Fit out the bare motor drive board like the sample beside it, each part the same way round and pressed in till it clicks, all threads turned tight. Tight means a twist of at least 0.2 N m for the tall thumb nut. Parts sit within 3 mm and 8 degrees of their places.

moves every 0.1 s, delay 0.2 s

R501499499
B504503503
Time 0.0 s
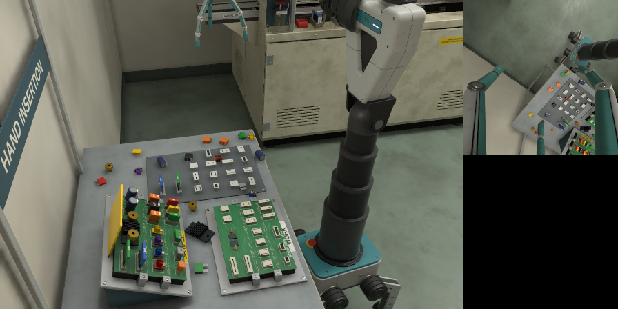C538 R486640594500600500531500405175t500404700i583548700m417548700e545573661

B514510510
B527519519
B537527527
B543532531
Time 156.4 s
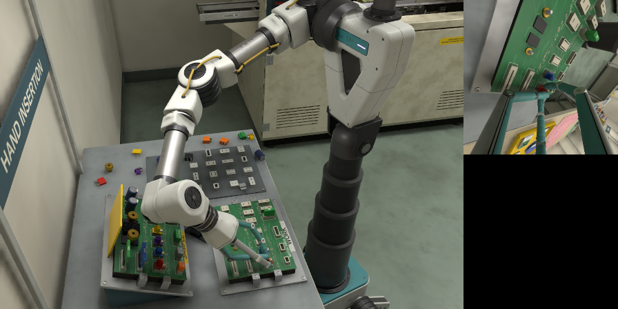C538 R516711416562578509578438510019t500515690i514507701m486509701e478632497

Rt500479510
Rt500477510
Rt500475510
hold
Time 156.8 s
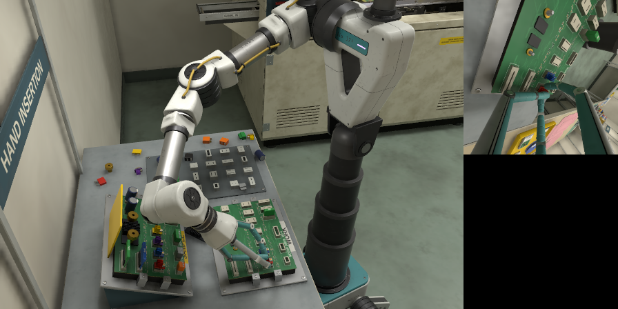C538 R516711416562578509577437510019t500515690i514507701m486509701e478633496

R504509501t500475510
R503511501t500477510
R503512501t500478510
R502513501
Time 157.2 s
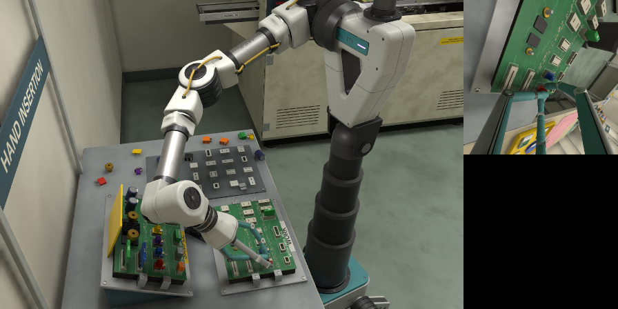C538 R516711416562578509577437510018t500513690i514507701m486509701e478633496

R501513501t500479510
Rt500479510
Rt500477510
Rt500475511
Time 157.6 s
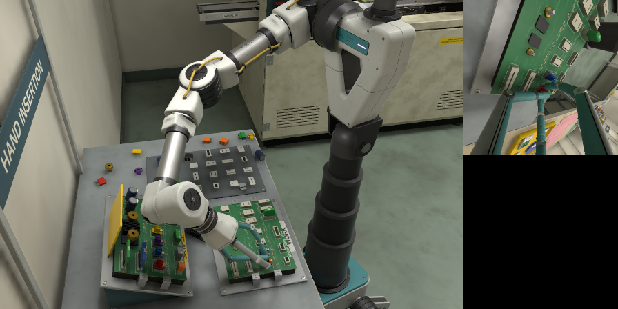C538 R516712416562578509577437510019t500515689i514507701m486509701e479633496

Rt500475511
Rt500475511
R503509501
R503503501
R502495501
R495483503501501502500
R484474509502503504500t500478510
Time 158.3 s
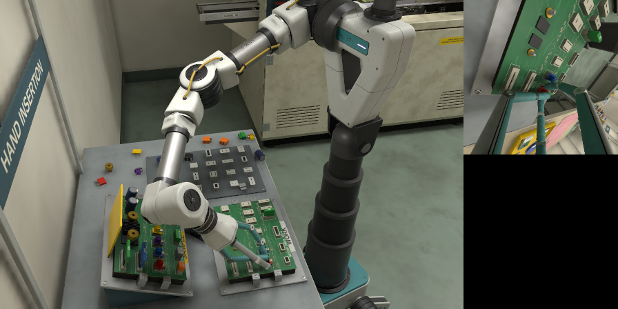C538 R516712416562578509577437510019t500516688i514507701m486509701e479633496

R469475525505508507500t500484507
R458479542509513510500t500504499
R452484555511517512500t500516494i500501499m500500499
R448487561511520513500t500517493i501501499m499500499
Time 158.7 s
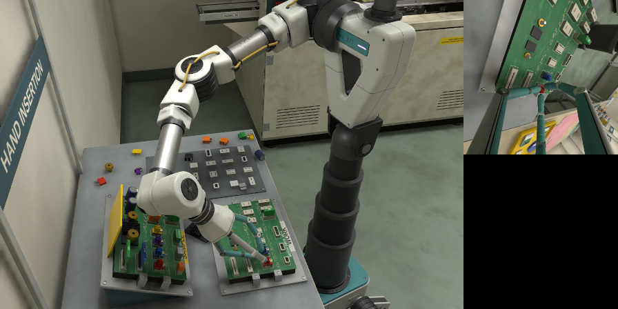C538 R512706419559580509580440506014t500492699i514507701m486509701e475629500

R447489562511521513500t500511495m499500499
R447490563511521513500i501501500
R448491563510521513500
R448490562509522513500
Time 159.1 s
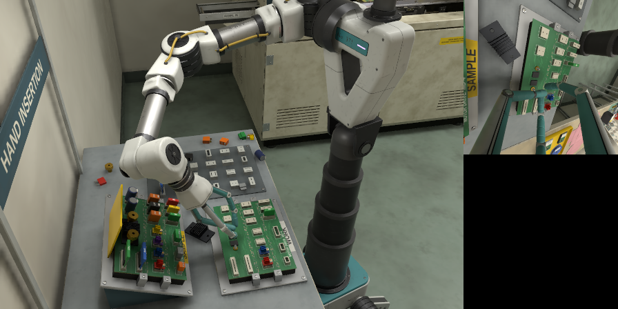C538 R494702437549587507586452483017t500511692i515508700m486509700e465619519

R448490562509522513500e493472557
R448490562508523513500
R448490562507523513500
R448490562506523513500
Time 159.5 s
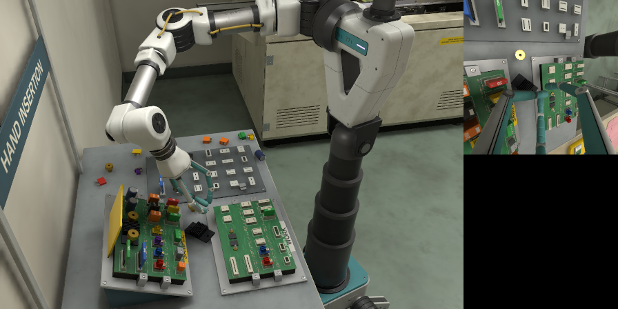C538 R476700457538592505585468458018t500512691i515509700m485509700e461611539

R448491562506524513500
R447491562505524512500
R447491562504524512500
R448491562503524512500e514487550
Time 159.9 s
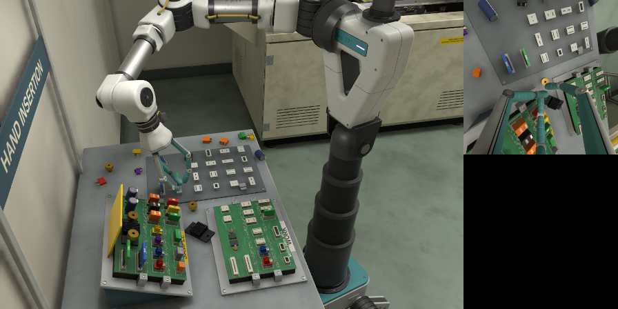C538 R457697476525597503574483435018t500512691i515509700m485509700e461603557

R448491562503524513500
R449493561502524513500
R451502559501523512500
R455514553500521510500
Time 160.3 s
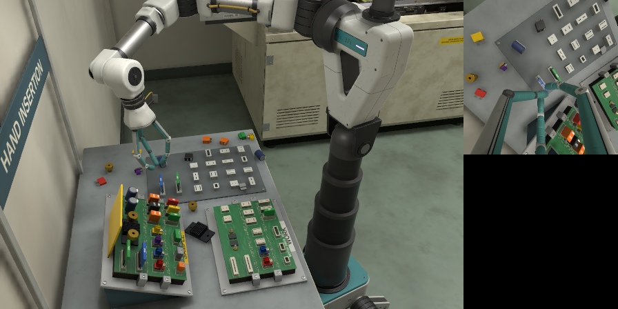C538 R439695496513599501556494417018t500512691i515509700m485509700e465599574

R468531538500515507500
R483544521
R495547507
R500541501e497515493
